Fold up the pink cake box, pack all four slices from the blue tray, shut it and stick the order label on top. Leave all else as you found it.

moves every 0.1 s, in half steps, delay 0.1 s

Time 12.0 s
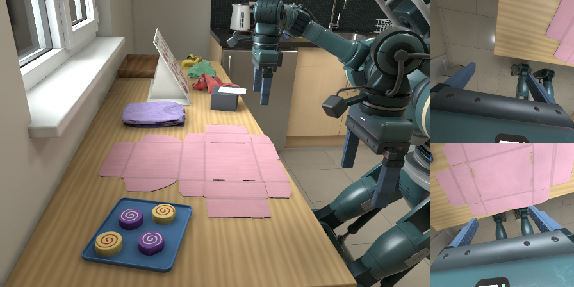C526 R536567471500600500495500600110e567524539 L566572370500600500495500600110e637526352

hold
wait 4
L502500498
L504500498502500502500
L504502496504502502500
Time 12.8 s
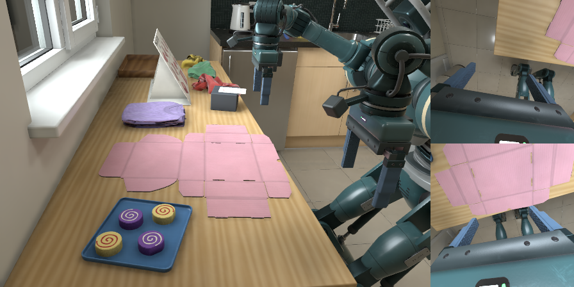C526 R536567471500600500495500600110e567524539 L566572370500600500495500600110e637526352

L506502494504502502500e512506497
L508502494504502504500e516506497
L508502496504504504500e516514495
L508506496506504504500e514522493
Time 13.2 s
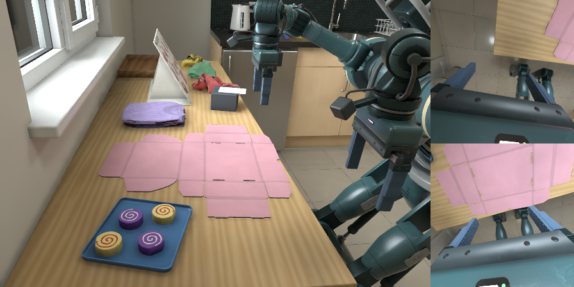C526 R536568471500600500495500600110e567524539 L568572369497600503498497600110e641529350

L508506498508504504500e516522493
L508506500508506506500e516528491
L506508502510508506500e516532491
L504510506510510508500e512538491
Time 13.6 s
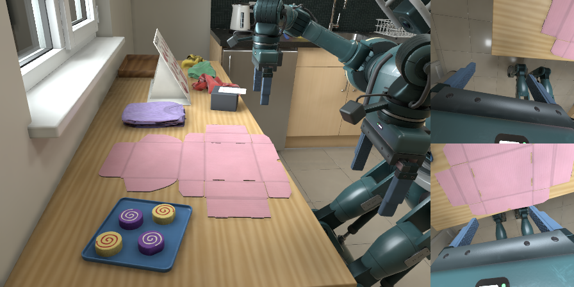C526 R536567471500600500495500600110e567524539 L569574369493599510503490599110e644536348

L501510512510512508500e512540491
L499510518510516508500
L497512522510518508500
L493510528510520510500e492542494
